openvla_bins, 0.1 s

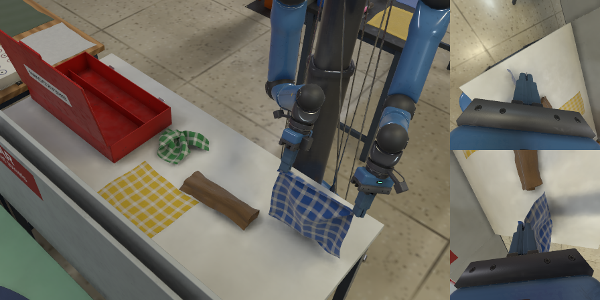R 179 49 1404, -26 88 40, 61 -18 78, 3. L 364 165 1286, -26 88 41, -94 -13 -32, 2. Base. Camera 1305, 3 -69 -72

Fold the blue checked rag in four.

134 127 135 130 127 128 16 133 127 136 129 128 128 0 128 128 128
